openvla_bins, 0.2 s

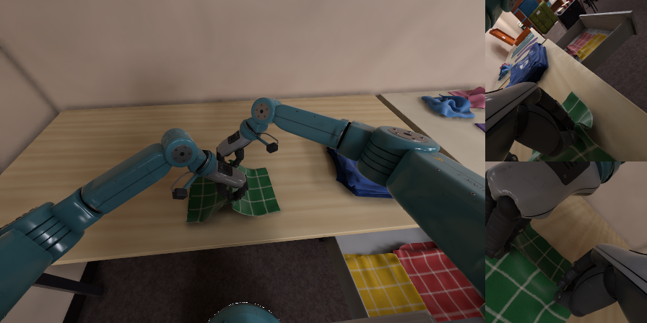R -37 18 607, 0 66 75, -99 8 -7, 0, tips 16 42 123, 20 56 125, 4 55 124. L -29 102 532, 0 66 75, -100 7 -6, 0, tips 15 -40 122, 19 -55 125, 4 -55 124. Base. Head -6 49. Camera 1329, 0 -66 -75

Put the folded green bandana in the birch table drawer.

128 128 128 128 128 128 0 128 128 128 127 127 128 128 127 128 128 128 128 128 128 128 0 128 128 128 128 128 128 128 128 128 128 128 128 128 128
